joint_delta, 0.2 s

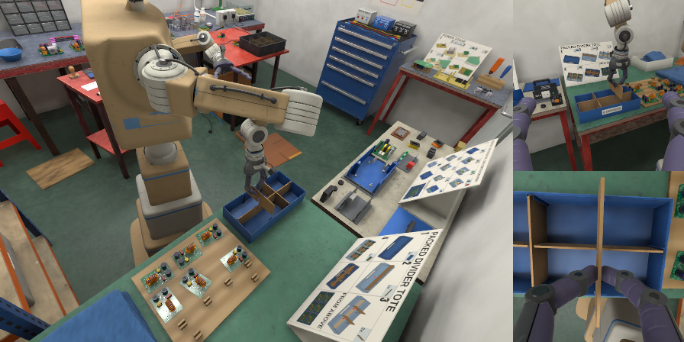R joints 94 41 -126 130 -73 -23 -20, 267 -338 131, 7 -20 -98, -95 -31 0, 0, tips 0 -7 145, 0 7 146. L joints 24 40 -19 102 -65 32 126, 348 107 325, 0 -100 -7, -100 0 -1, 126, tips 0 75 146, 0 -74 147. Torso joints 614. Base. Camera -58 -823 812, 38 59 -71, 89 -43 12

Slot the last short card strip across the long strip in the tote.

R498501500496502501498500t500517491i500474485 L500500500499500500500500 B500500500
